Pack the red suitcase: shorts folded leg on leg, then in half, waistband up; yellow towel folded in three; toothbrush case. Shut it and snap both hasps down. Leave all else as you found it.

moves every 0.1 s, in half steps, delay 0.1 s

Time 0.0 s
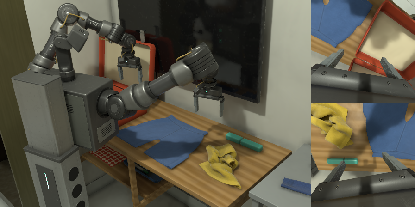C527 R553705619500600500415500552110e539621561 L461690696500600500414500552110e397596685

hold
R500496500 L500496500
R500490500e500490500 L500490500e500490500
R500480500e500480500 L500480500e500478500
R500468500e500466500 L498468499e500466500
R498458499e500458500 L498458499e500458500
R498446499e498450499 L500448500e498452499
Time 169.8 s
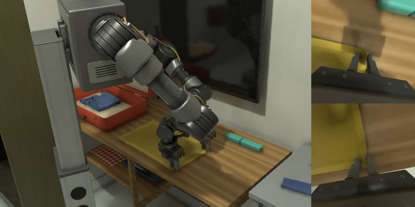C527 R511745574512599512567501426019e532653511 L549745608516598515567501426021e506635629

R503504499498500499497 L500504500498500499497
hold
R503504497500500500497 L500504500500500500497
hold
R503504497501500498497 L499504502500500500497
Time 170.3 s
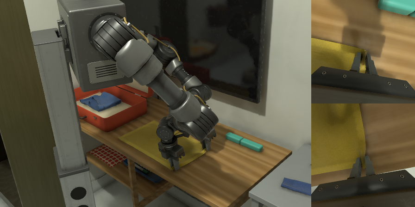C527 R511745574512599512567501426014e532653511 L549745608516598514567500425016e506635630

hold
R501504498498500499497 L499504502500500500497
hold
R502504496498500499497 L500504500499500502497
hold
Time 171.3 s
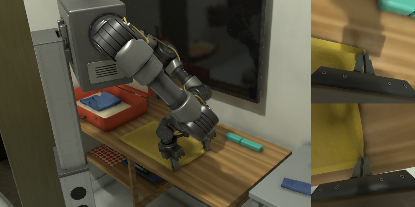C527 R511745574513598512567501426005e532653511 L549745608516598514567500426005e506635630

L499504502499500502507
hold
hold
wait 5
R503498499500500500490 L499498502500500500490
R501490498 L498490504
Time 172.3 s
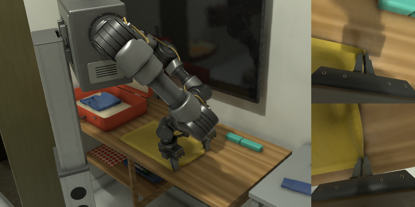C527 R511745574513598512567500426006e532653511 L549745608515598514567500426005e506635630

R499478502503500499500 L498478506
R496468505504500500500 L495468507
R492460509506500501500 L492460509
R487456514506500501500 L487458514
R485456520507500499500 L484458517499500497500
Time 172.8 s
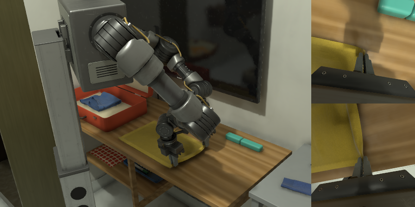C527 R510739575512598515567503426004e533652509 L548739609515598514567500426004e509630639

R481458524 L482460521
R475460528504500500500 L477462527
R471462531506500501500 L475464528
R467466536506500501500 L471468533
R466470538506500501500 L470472535498502499500
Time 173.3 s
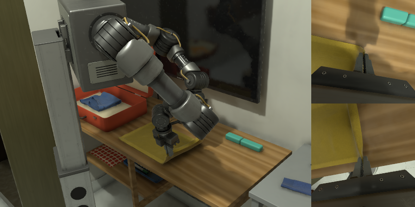C527 R506730581513597519567506426004e532653513 L544730614517598513567499426004e510626650

R463474541504500500500 L466476538
R462478543504500500500 L466478540
R461484546506500501500 L465482542
R461486546506500501500 L462488543
R459492546 L460494542498500499500
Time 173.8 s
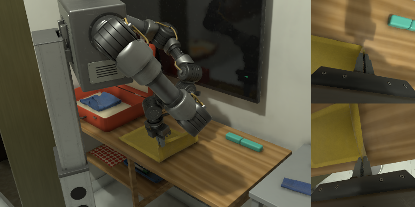C527 R496724591513596524567510427004e526656525 L535724624517598512567498425004e507622666

R459496546504498502500 L462498543e480492552
R458502547502498505500 L461502544e477492553
R459504546501498507500 L463506545498500499500e474496552
R459510546499500506500 L463510541497500497500e469502552
R460514542499500506500 L466514540497500497500
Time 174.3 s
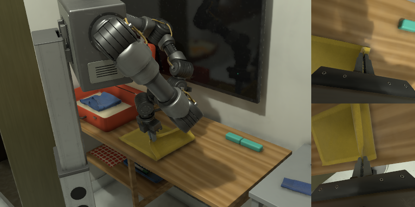C527 R488723601510596526568513427004e521658533 L527724633518598511567496425004e503621675

R463520541499500506500 L466520538497500497500
R465522537501498509500 L469524537
R467526536501498509500 L471528533497500497500
R471530531 L472530529
R475534528499500506500 L476534525497502497500
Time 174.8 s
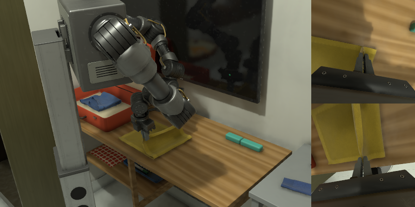C527 R478729611504597525567516428004e515658542 L519729642520597509566493426004e493624687

R479538524499500506500 L479538524497502497500
R482540521501500509500 L483540519
R485542515501498507500 L489540515497500497500
R489544511501498507500 L492542509497500497500
R493542506499498506500 L495540507497500497500
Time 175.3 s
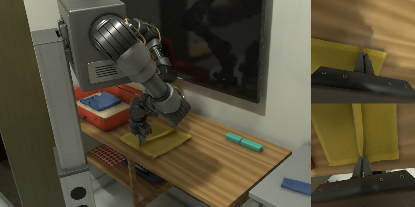C527 R474737616499597524567519428004e512658546 L515737647522597507566491425004e488627689

R499528502 L497528503
R500512500
R500502500
hold
hold
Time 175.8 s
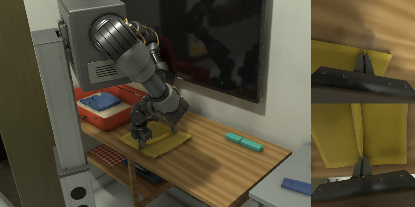C527 R473743617497597524567520428004e511658547 L514743648524597506566489425004e486630689

R497500501499500502526 L497500501500500500526
R497498503 L497500503
R494498504 L496498505
R493498506 L493498506
R492498508504500502500 L490498509e483502514
R491498511505500504500 L486498513e474506519
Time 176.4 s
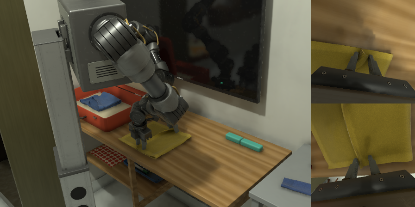C527 R472742617496597524567520428030e510658548 L513742649524597506566489425030e485630691

R487498514508500508500 L481498518
R481498518509500508500 L480496522
R477496523511500511500 L476494527
R474492526511498511500 L473488528
R477484523511498511500 L480480522
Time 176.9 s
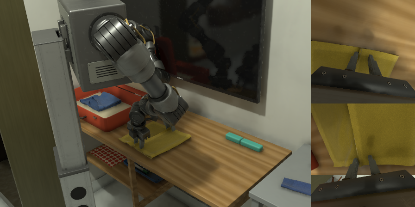C527 R469742621491595529565528430030e510658547 L509742653524597506566489425030e480630695

R481474518509498508500 L487472514
R494466508 L494466508
R501460503 L496464505
R509460499 L497462503
R510460498 L497462501
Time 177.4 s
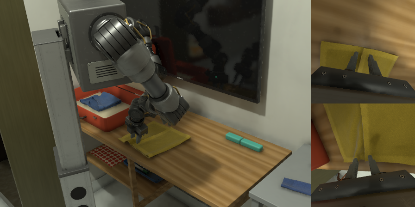C527 R466735624485593535564536432030e512658547 L506735657524597506566489425030e477624701

R510464498 L497464501
R509468495 L499470502
R505480498 L502482501
hold
R500498500
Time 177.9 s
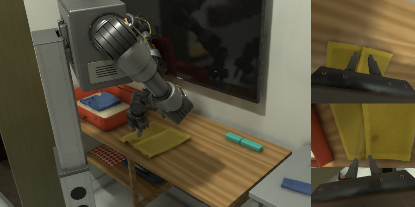C527 R468728624485593535564536432030e514657546 L505728657524597506566489425030e477621703

hold
hold
R512498488498502499508 L495496502500502500508
R524496473498506499500 L491494505
R538494462498508499500 L490492509498504499500
R542494457498508499500 L490492509498506499500
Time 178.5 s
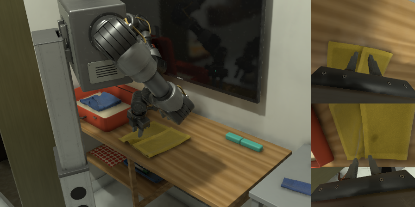C527 R471727621486593534563535431038e517657542 L504727657524597506565489425037e475620705

R546492454497508497500 L485492509498506499500
R550492449497508497500 L484492506500506500500
R554492445495510496500 L482492506501506498500e490488513
R559492443495510496500 L483490504499508497500e488490512
R562492442495512496500 L481490498498510499500e480494516
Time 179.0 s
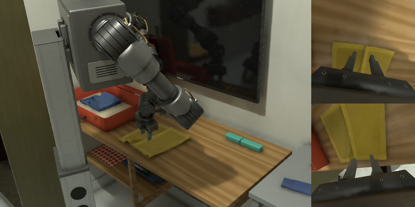C527 R481726611490594533559532426038e523656534 L502726659525597504561488422038e473619707

R564494441495512496500 L481492498498510499500e472502514
R564494441495514496500 L479494493498510499500e471506512
R564496441495514496500 L478494491499508497500e471508512
R564496442495514496500 L478494486499510497500e475508507
R565496445495516496500 L477496482499510497500
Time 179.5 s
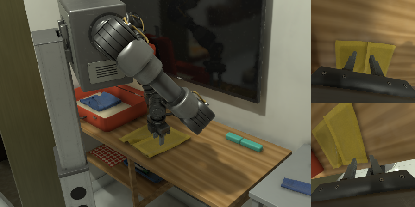C527 R496724597496595530552528419038e531654521 L497724658526597501555486418038e467619710

R564496447493516495500 L478498480498510499500
R562498450493516495500 L476498479498512499500
R565500456493518495500 L474500474500514500500
R569502466494520493500 L475500467503518499500
R584504481492522492500 L474502448504524500500
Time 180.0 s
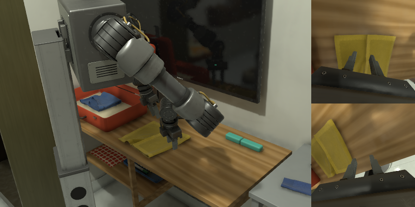C527 R512723585504597526541522411038e537649509 L491723653527596498546485412038e464621711

R601506497491524492500 L477504432506528501500
R610508517491526492500 L480508415507528503500
R608510527491526492500 L486510409507528503500e573544425
R593510533491524492500 L495512411507526503500
R573508533490524493500 L501512416507526503500
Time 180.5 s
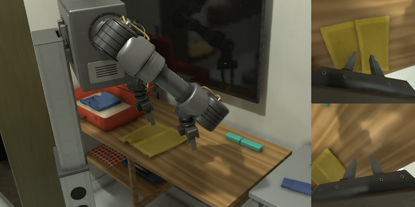C527 R536725586515597517523513404038e541645516 L487725635525597497526490404038e477630697

R549506532492522494500 L511512424507522503500
R538506529493520497500 L517510429507522505500
R528506525492518499500 L526510433507520505500
R525506524494516499500 L529512432506518507500
R519506521494514499500 L533512433505516504500e548508418
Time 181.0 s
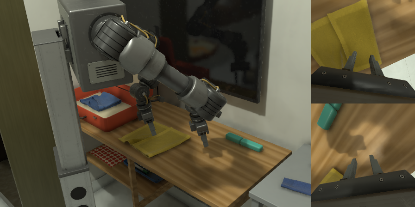C527 R546727593519598508509506401038e540643527 L489727620522598498510496401038e488636682

R515506515494514498500 L532512440505514504500
R512504514494512498500 L534510445503514503500
R508502512496512498500 L532510451503512503500
R506502511496510500500 L531508457503510503500
R502502510496508500500 L527506462504508502500
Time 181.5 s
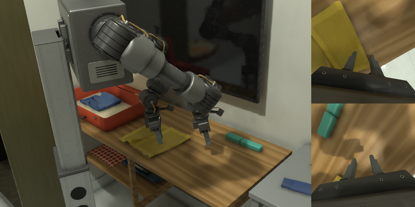C527 R550728597521598501498502400038e538642536 L497730606518598499498499400038e497637665

L519504476502506501500
R499500502500502500500
hold
hold
hold
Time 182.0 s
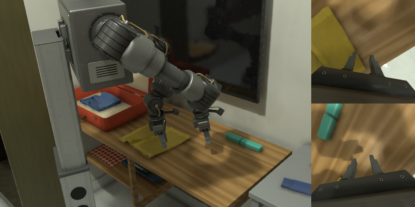C527 R550728598520598499494500400038e538642539 L501731601517598499494500400038e499637659

hold
B500500502
B500500510
R500500500 B500500522
R499500502 B500500535
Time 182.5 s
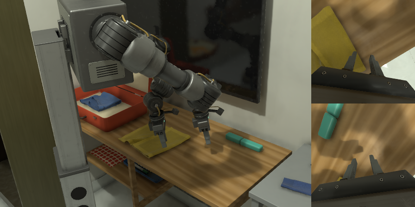C527 R549728601520598500497500400038e538642541 L500731602517598500496500400038e497637661

R498500504 B500500546
B500500555
R498500504 L497500501 B500500564
B500500571
L497500501 B500500577
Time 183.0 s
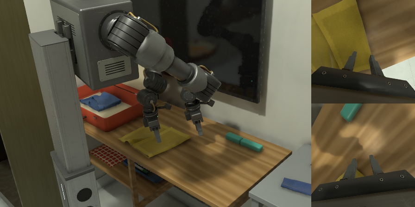C527 R540729624520598504517500401038e541642563 L491731615517598503517500401038e476637671

B500500580
B500500582
B500500584
B500500582
B500500580
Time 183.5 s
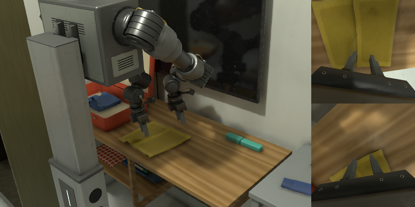C527 R521728649518598509542500409038e538642588 L476731629516598508542500409038e451637679

B500500574
B500500569
B500500560
B500500551
B500500541
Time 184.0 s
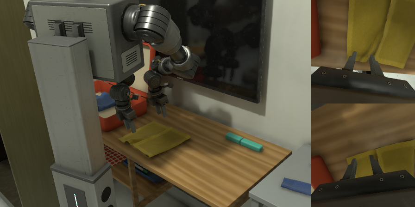C527 R496728669516598513564500423038e527642618 L458731638513598511564500423038e417637679

L503500499 B500500530
R503500499 B500500518
hold
R503500497 L503498499
hold
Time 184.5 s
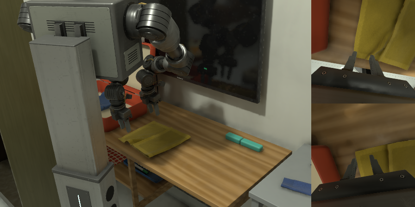C527 R490728673515598514569500427038e524642623 L454731639513598512568500427038e411637677

hold
hold
hold
R497504503 L497504503
R495510507 L493508506
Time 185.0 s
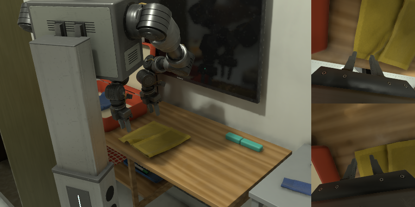C527 R490729673515598514569500427038e524642623 L454731639513598512568500427038e411637678

R492518509 L485514511
R488526512 L481520514500498500500
R487534516 L478528515
R487538516 L481534514
R492540509 L487536510
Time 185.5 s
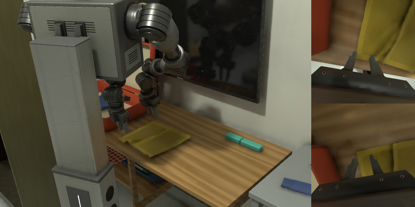C527 R488735676515598514568500427038e518642624 L450736642512598512569500428038e406639678

R494542504 L494536504
R499542502 L499534502
R500536500 L500532500
R500528500 L500526500
R500518500 L500520500
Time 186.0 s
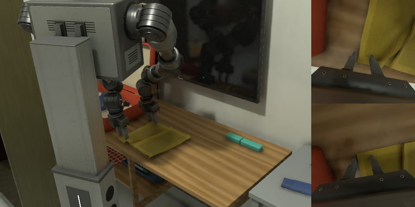C527 R487744676515598514568500427038e512644624 L450744643512598512569500428038e405642676

R500510500501500498500
L501504498
R500504500 L500504500500498500500
hold
hold
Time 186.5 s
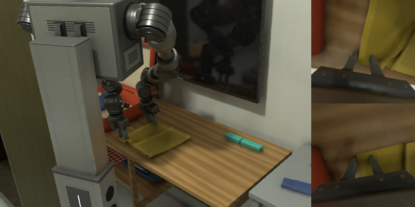C527 R487745676516598514569500427038e511644624 L450745643513598512570500428038e404642676

R500504500500502500497 L500504500500500500497
hold
R500506500
R500506500499500502500
L499504502500500500497
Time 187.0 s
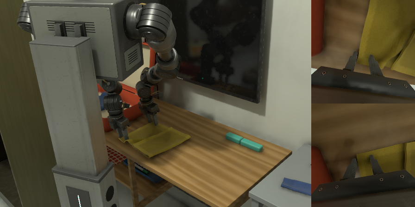C527 R487745676516598514568499427039e511644624 L450745643513598512570500428035e404642676

hold
R500504500500500500497 L499504502500500500497
hold
R500506500502500501497 L497504501501500503497
hold
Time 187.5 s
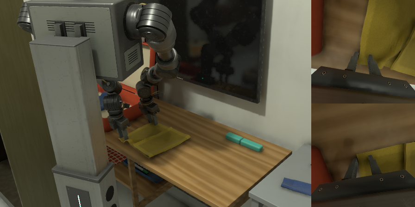C527 R487745676516598514568499427031e511644624 L450745642514598511569499428027e404642676

R501504498500500500497 L497504503502500501497
hold
R500506500500500500497 L497504503500500500497
hold
R500506500499502502497 L498504504501500503497
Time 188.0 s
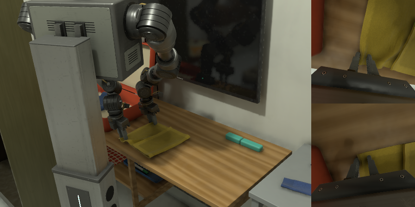C527 R487745676516598514569499427025e511645624 L450745642514598512570499428021e404642676

hold
R500504500500500500497 L499504502501500503497
R500504500502500501500
R499504502502500501497 L498504504500500500497
hold
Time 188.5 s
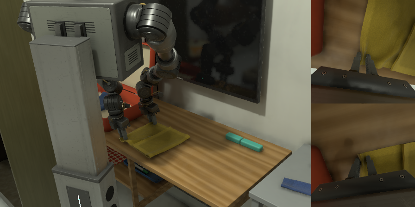C527 R487745676516598514568500427017e511645624 L450745642513598512570500428013e404642676

R500506500500500500497 L497504503500500500497
hold
R502504501500500500497 L497504503502500501497
hold
R501504503499500502497 L499504502502500501497
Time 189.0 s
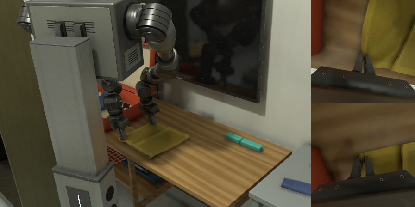C527 R487745676516598514569499427013e511645624 L450745642513598512570499428007e404642676

hold
R499504502500502500497
R500504500
hold
L499504502499500502507
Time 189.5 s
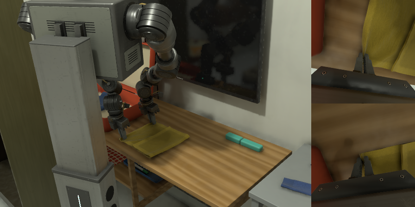C527 R487745676516598514568499427009e510644624 L450745643513598512570500428005e404642676

hold
hold
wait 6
R500500500 L497498503501500498490
R503492499501500503500 L496492505
R503480497 L496480505501502498500
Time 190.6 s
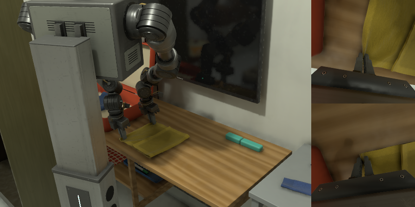C527 R487745676516598514568500427008e511645624 L450745643513598512570499428004e403642676

R506470496 L498470504501502498500
R508462492502500501495 L503462497500502496500
R511460489 L505460493501502494500
R513460484 L509460489
R516460483501500503500 L513460486500502496500
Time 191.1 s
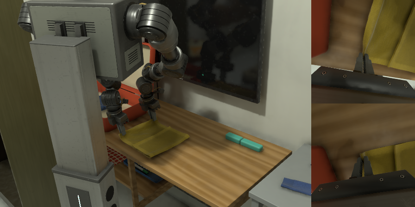C527 R488738675515598515568501427005e519644623 L450738643516598512569498427004e402639679

R522462479 L517462481500502496500e518488503
R524466475 L521464476500502496500
R525470472 L525468472500502496500
R526472470500502500500 L529472469500502496500
R529474469 L530474465501502494500
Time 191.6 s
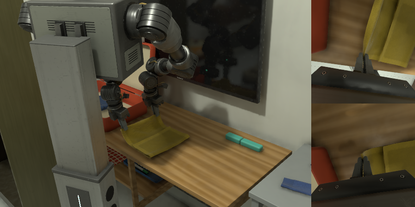C527 R493729669513598516568503427004e531643619 L454729638520597512568495426004e407637679

R529478467501502503500 L533478464501502494500
R532484466 L534482462501502494500
R533488464 L537486459500502496500
R533490464502500501500 L538490457499502497500
R534494462 L537494459496502498500
